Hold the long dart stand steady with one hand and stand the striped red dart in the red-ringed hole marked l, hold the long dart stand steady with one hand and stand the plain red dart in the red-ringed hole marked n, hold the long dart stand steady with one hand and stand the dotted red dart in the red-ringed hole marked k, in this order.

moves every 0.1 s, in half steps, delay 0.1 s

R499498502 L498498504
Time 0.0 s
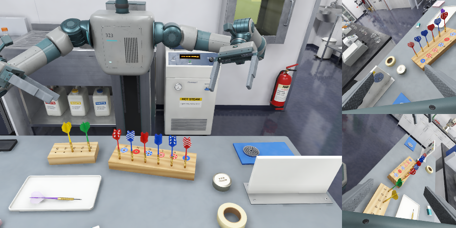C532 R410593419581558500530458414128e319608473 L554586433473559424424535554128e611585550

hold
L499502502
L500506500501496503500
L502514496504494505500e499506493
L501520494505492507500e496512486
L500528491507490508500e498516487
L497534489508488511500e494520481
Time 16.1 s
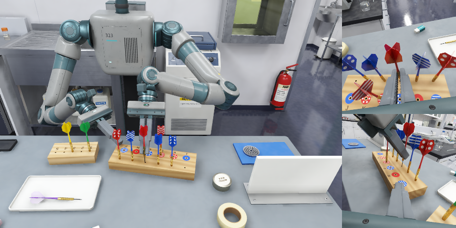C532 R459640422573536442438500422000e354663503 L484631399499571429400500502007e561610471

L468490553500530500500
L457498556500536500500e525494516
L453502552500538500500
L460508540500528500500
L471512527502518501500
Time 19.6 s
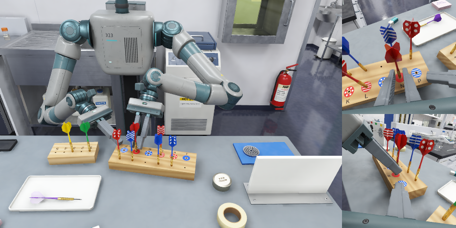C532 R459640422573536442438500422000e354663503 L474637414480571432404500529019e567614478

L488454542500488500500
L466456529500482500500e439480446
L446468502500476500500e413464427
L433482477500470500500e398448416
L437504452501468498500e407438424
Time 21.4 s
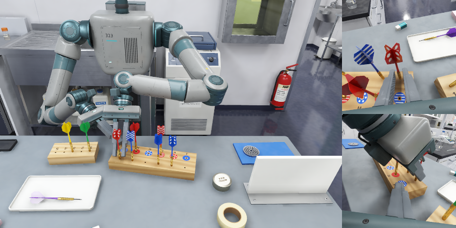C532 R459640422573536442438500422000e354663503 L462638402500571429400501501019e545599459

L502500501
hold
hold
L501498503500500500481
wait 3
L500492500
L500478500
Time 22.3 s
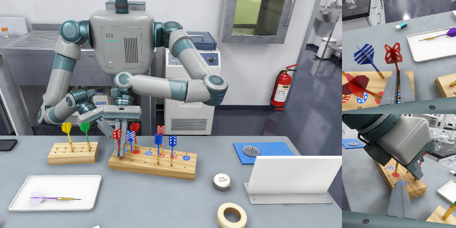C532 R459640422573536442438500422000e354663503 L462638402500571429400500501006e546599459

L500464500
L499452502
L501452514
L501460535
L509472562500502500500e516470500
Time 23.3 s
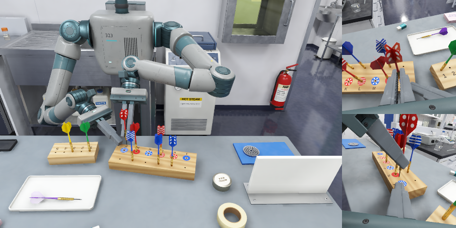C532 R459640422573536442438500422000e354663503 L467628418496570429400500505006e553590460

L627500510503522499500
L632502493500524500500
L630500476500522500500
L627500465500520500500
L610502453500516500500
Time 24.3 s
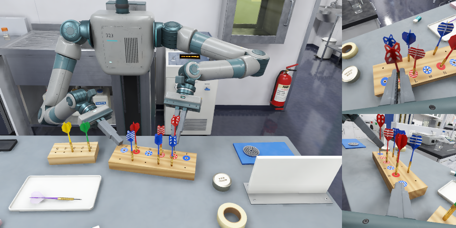C532 R460640422573536442438500422000e354663503 L509629410480571433404500529006e595585498

hold
L497498501
hold
hold
hold
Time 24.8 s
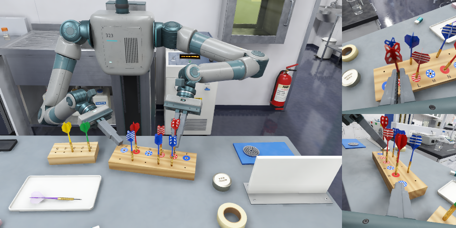C532 R460640422573536442438500422000e354663503 L508630407480571432404500529006e594585497

hold
L497498501
L496498500
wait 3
L499500502
L498504504
L498510504
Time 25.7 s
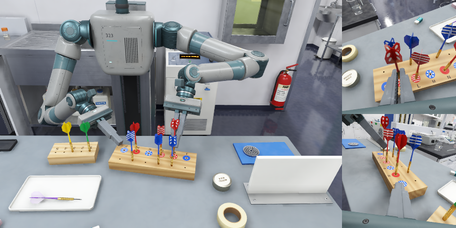C532 R460640422573536442438500422000e354663503 L508630407480571432404500529006e594585497

L498516504
L499522502
L499528502
L499530502e496506498
L499526502e496504498
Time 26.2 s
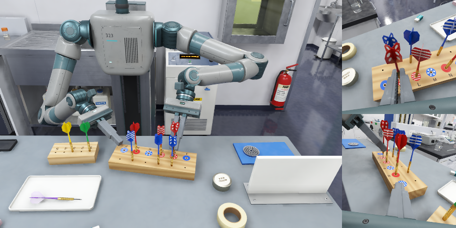C532 R460640422573536442438500422000e354663503 L508634407480571432404500528006e594587497

L499518502e498504499
L499512502e496506498
Le498504499
hold
hold
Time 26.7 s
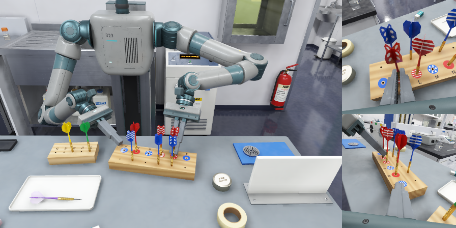C532 R460640422573536442438500422000e354663503 L508638407480571432404500528006e594588497

hold
hold
L497498501500500500513
hold
hold
hold
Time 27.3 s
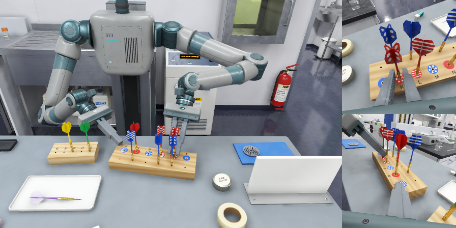C532 R460640422573536442438500422000e354663503 L508638407480571432404500529019e594588497

L501494507
L503486515
R495500504 L509470530
R491490509 L512450548
R480472516 L515430561
R466448529 L517412569
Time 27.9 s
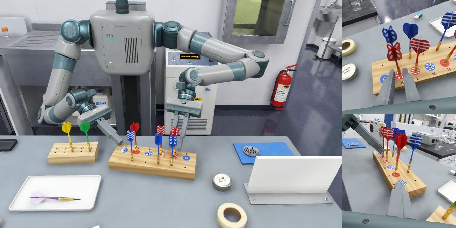C532 R459640423573537442438500422000e353663503 L510633412480571432404500528019e596586500

R454424538 L516402566500500500531
R445410545 L515398556
R445404545500500500540 L513412543
R450404541500500500540 L507432529
R459416532500500500540 L504456518e505476507
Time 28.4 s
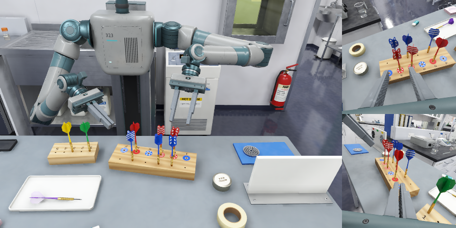C532 R449624430572537442437500422019e347658499 L513615424480570432404500528050e601578508

R471436523502500501516 L500476509e502484501
R482460515
R492478510
R495490504
hold
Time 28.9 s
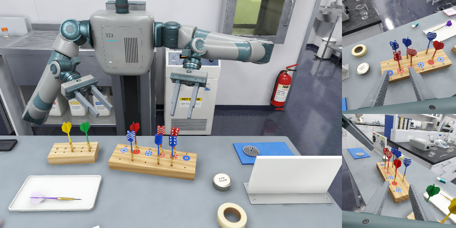C532 R445613434572538442437500422050e344652492 L513611425480571432404500528050e602574509

hold
hold
hold
hold
hold
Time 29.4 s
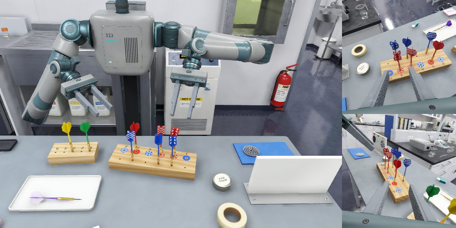C532 R445613434572538442437500422050e344652492 L513611425480571432404500528050e602574509

hold
hold
hold
hold
hold
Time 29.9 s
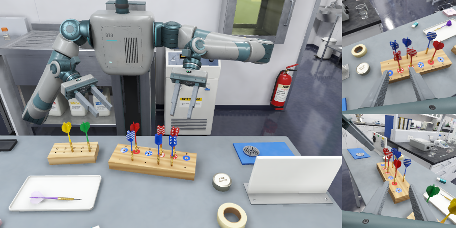C532 R445613434572538442437500422050e344652492 L513611425480571432404500528050e602574509

done
